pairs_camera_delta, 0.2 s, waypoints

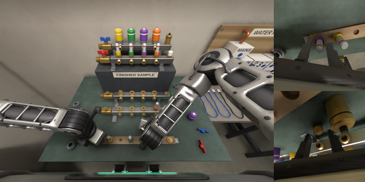R 87 167 510, 19 7 98, -95 -24 20, 41. L -182 225 433, 0 64 77, 91 33 -27, 37. Base. Head 0 50. Camera 1331, 0 -64 -77

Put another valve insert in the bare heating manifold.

R: position x=+0 y=+8 z=+10 rotation rx=+0.0 ry=-0.1 rz=+0.0 | L: position x=+0 y=+0 z=+0 | base forward=+0 left=+0 turn_left=+0.0 | head pan=+0.0 tilt=-0.1
